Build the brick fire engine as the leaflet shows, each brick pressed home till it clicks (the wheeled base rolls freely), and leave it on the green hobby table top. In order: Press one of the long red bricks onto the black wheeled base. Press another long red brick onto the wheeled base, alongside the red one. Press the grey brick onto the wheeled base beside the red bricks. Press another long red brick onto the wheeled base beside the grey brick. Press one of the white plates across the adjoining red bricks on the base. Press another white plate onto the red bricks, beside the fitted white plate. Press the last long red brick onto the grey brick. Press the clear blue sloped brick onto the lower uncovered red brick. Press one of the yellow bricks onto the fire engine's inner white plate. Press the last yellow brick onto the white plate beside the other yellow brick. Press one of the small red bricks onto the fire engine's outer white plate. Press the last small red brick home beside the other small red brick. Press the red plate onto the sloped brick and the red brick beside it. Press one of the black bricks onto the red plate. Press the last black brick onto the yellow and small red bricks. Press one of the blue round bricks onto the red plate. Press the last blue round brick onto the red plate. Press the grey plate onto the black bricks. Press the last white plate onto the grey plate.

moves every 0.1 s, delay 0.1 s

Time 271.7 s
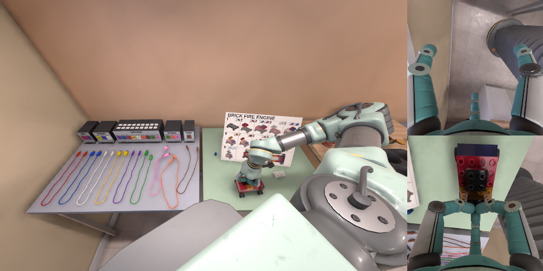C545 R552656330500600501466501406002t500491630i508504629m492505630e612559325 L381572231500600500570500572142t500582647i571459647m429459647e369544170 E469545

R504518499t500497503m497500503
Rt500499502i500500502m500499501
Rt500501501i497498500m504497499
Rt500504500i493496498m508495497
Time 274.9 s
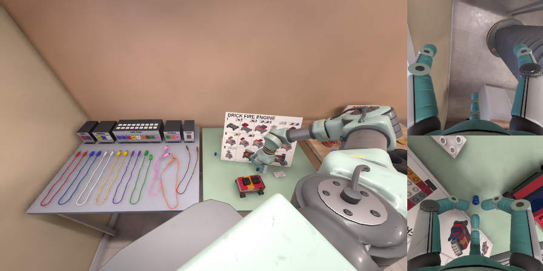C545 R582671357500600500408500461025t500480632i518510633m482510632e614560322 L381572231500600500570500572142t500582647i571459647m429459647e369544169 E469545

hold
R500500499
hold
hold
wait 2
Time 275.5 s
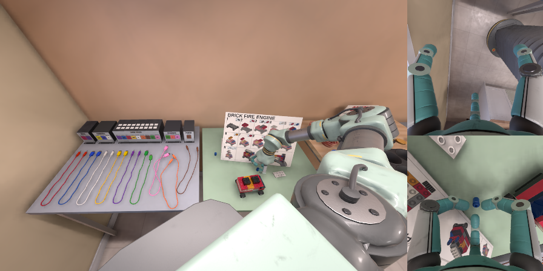C545 R582672357500600500408500461025t500480632i518510633m482510632e613561322 L381572231500600500570500572142t500582647i571459647m429459647e369544169 E469545

hold
R499501499501498500500
R498504499501495500500
R498509499500493500500
R498512499500493500500
R498512499500495499500
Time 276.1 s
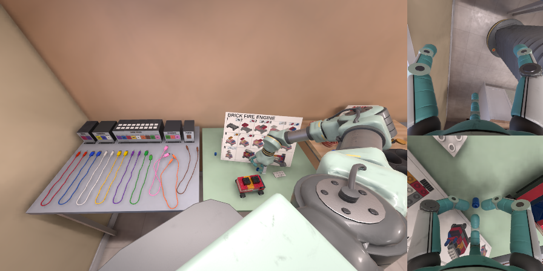C545 R581674358500600500410500456025t500480632i518510633m482510632e612562324 L381572231500600500570500572142t500582647i571459647m429459647e369544169 E469545

R499509499t500504500i496498500m504498500
R500505499t500505500i495497500
R501502499500500500500t500505500m504498500
Rt500504500i495497500m504497500
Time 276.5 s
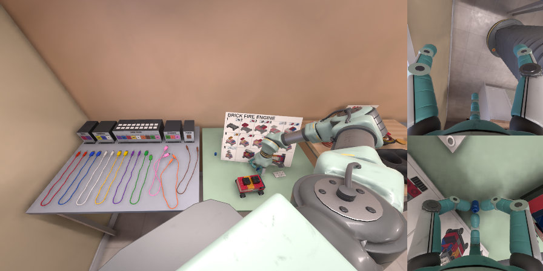C545 R581677357501600501412501453018t500484632i514508633m485509633e611563325 L381572231500600500570500572142t500582647i571459647m429459647e369544169 E469545

Rt500504500i495497500m504497500
Rt500498500i500500499m504497500
Rt500500499i497499498m502499499
Rt500502498i496498497m502499497
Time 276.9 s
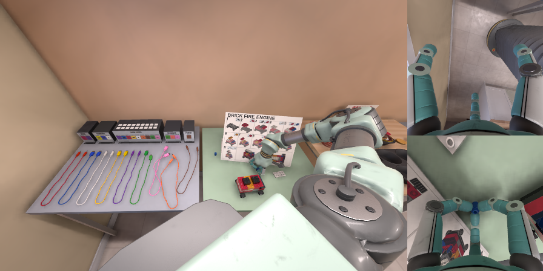C545 R581677358500600500412501453013t500485633i513507633m488506633e610563325 L381572231500600500570500572142t500582647i571459647m429459647e369544169 E469545

R500498498i496498498m502500498
R502493495500498500500i497498498
R504485489500495500500
R507472479500490500500
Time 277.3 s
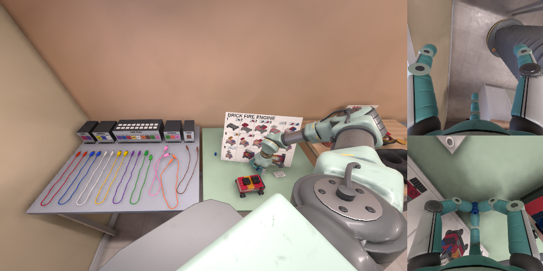C545 R581676357501600500412501452012t500486632i512507633m488507632e612562323 L381572231500600500570500572142t500582647i571459647m429459647e369544169 E469545

R506460469500485500500
R498451460500481500500
R487448457500478501500
R475451463500477501500
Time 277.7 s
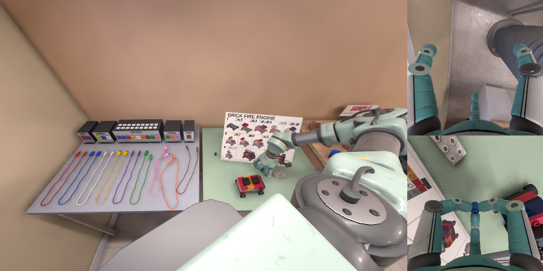C545 R582664347500600500422501438012t500486632i512507633m488507632e622556311 L381572231500600500570500572142t500582647i571459647m429459647e369544169 E469545

R469458474500479500500
R471473485500484500500
R478487492499490500500
R488498496499495500500
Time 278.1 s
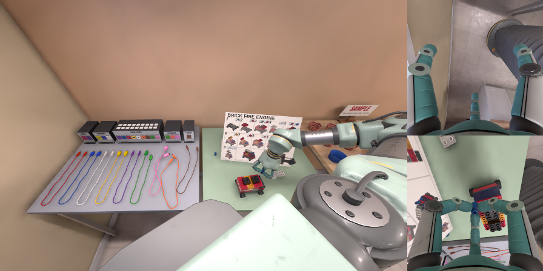C545 R572651339500600501438501421012t500486632i512507633m488507632e624554309 L381572231500600500570500572142t500582647i571459647m429459647e369544169 E469545

hold
R500501499500499500500
hold
hold
